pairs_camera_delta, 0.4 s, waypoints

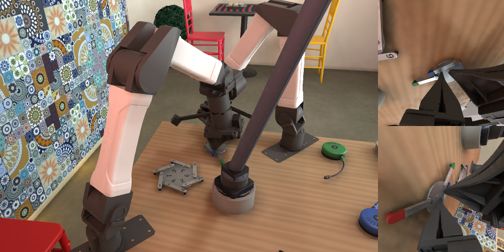R 79 51 917, -49 82 -28, -19 -42 -89, 0. L 73 61 890, 23 77 59, 30 -64 71, 0. Camera 1327, -2 -86 -51

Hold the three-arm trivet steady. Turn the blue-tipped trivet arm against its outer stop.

R: position x=+0 y=-1 z=+0 rotation rx=-0.1 ry=+0.4 rz=+0.0 | L: position x=-12 y=+2 z=-3 rotation rx=+0.2 ry=+0.8 rz=+0.1
